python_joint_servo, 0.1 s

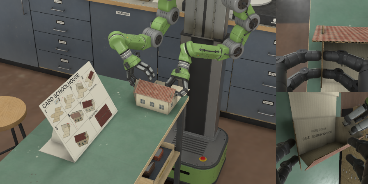R joints 16 -15 60 69 152 160 26, 467 -151 961, 3 62 -79, 5 79 62, 95, tips 19 -56 146, 18 55 147, -18 55 147, -18 -55 146. L joints -37 -36 51 94 132 90 -83, 468 20 912, 65 -4 -76, -5 -100 1, 0, tips 18 7 125, 18 -8 124, -18 -7 128, -18 7 128. Torso joints 734. Base. Camera 2222 607 2148, -76 -34 -55, -41 91 0
right.servo_j([0.276, -0.256, 1.046, 1.211, 2.648, 2.794, 0.454])
right.gripper.move(0.095)
right.move_thumb(0.019, -0.056, 0.146)
right.move_index(0.018, 0.055, 0.147)
right.move_middle(-0.018, 0.055, 0.147)
right.move_ring(-0.018, -0.055, 0.146)
left.servo_j([-0.643, -0.627, 0.899, 1.648, 2.296, 1.567, -1.457])
left.gripper.move(0.000)
left.move_thumb(0.018, 0.007, 0.125)
left.move_index(0.018, -0.008, 0.124)
left.move_middle(-0.018, -0.007, 0.128)
left.move_ring(-0.018, 0.007, 0.128)
torso.move(0.734)
base.move(0.000, 0.000, 0.000)

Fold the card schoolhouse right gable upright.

right.servo_j([0.256, -0.140, 0.950, 1.182, 2.700, 2.725, 0.520])
right.move_middle(-0.018, 0.056, 0.147)
right.move_ring(-0.018, -0.054, 0.147)
left.servo_j([-0.642, -0.622, 0.885, 1.638, 2.303, 1.551, -1.444])
left.move_thumb(0.018, 0.000, 0.119)
left.move_index(0.018, 0.004, 0.117)
left.move_middle(-0.018, 0.016, 0.110)
left.move_ring(-0.018, -0.016, 0.110)
